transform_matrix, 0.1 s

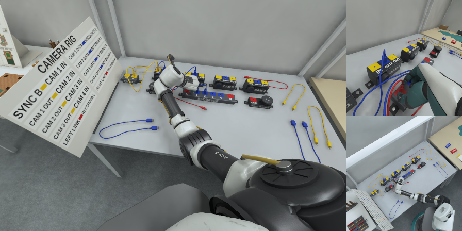R 592 -424 838, 39 -18 -91, -28 -96 7, 12, tips 15 28 124, 15 66 126, 7 43 70, -10 41 63, -22 40 56. Base. Head -29 50. Camera 89 -40 1403, 52 -31 -80, -48 -88 3
matrix: 0.878 -0.285 0.385 0.592 -0.232 -0.956 -0.179 -0.424 0.420 0.068 -0.905 0.838; gripper: 0.012; thumb: 0.015 0.028 0.124; index: 0.015 0.066 0.126; middle: 0.007 0.043 0.070; ring: -0.010 0.041 0.063; little: -0.022 0.040 0.056
base: 0.000 0.000 0.000
head: -0.499 0.867

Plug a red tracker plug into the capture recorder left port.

matrix: 0.952 -0.092 0.292 0.593 -0.064 -0.992 -0.105 -0.425 0.299 0.082 -0.951 0.842; index: 0.015 0.066 0.125; middle: 0.006 0.044 0.072; ring: -0.010 0.041 0.064; little: -0.022 0.040 0.058
